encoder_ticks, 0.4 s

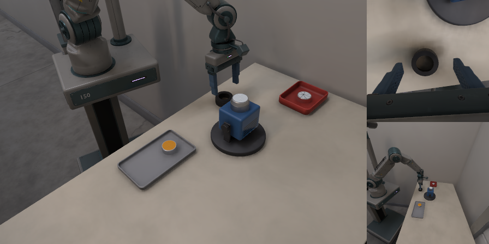R joints -14 37 39 108 -40 44 -116, 431 343 78, 10 1 -99, 22 -98 1, 82. Torso joints 536. Camera 1117 -96 637, -70 29 -66, 44 90 -7
1883,2473,2495,3278,1591,2545,729,82,536

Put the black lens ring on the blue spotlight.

1894,2512,2519,3259,1626,2578,688,82,536
